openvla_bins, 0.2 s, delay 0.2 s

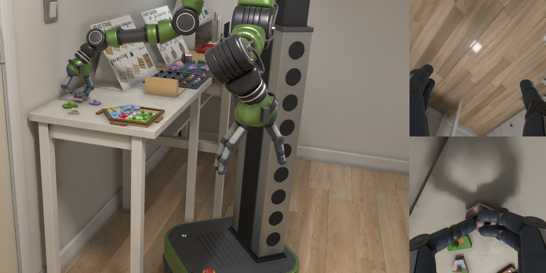R -493 -153 1953, -11 94 32, 87 -7 48, 2, tips 0 -10 129, 12 9 131, -12 8 130. L 100 54 1069, -6 93 35, 92 -8 38, 126, tips 0 75 145, 12 -74 147, -12 -74 147. Base. Camera 589, 6 -93 -35

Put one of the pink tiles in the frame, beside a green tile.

136 120 121 129 123 126 0 128 128 128 128 128 128 128 128 128 128 128 128 128 128 128 255 128 128 128 128 128 128 128 128 128 128 128 128
